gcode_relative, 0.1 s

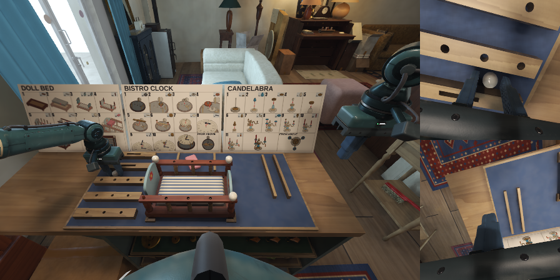R 400 -332 265, 0 0 -100, 2 100 0, 0. L 524 376 31, 1 0 -100, 0 100 0, 35. Base. Head 0 41. Camera 113 0 561, 75 0 -66, 0 -100 0

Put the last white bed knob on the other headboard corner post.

T2 G91 G1 X0.0 Y0.0 Z0.0 A0.0 B0.0 C0.0 S0.0
